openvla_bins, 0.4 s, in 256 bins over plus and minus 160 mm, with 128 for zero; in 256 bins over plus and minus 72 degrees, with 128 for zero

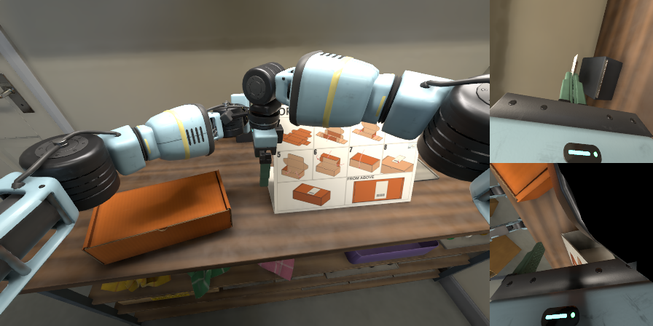R 43 8 509, 1 80 61, -5 -60 80, 110. L 18 -188 664, 29 -40 87, 5 91 41, 0. Base. Camera 1318, 0 -72 -69

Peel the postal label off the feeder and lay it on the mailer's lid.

128 128 128 128 128 128 255 128 128 128 128 128 128 1 105 155 136
